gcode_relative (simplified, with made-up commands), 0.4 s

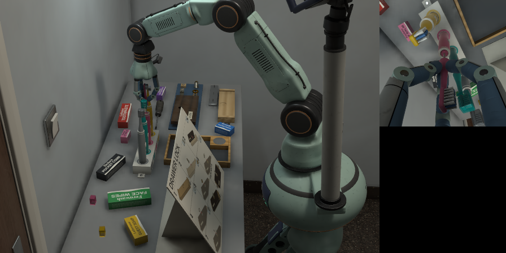R 507 -208 228, 0 0 -100, -51 86 0, 6, tips 0 -9 146, 11 7 146, -10 6 146. Base. Camera 224 1356 1099, 7 -84 -53, -100 -8 0

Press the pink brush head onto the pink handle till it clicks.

G91 G1 X-0.6 Y-0.1 Z-4.1 A-0.5 B-1.0 C4.1 S0.0
